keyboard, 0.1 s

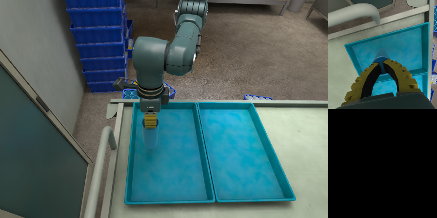R -18 472 354, 0 100 -1, -5 1 100, 8. Base. Camera 1299, 4 76 65, 100 -5 0

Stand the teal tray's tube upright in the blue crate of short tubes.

> a1 w24 z2
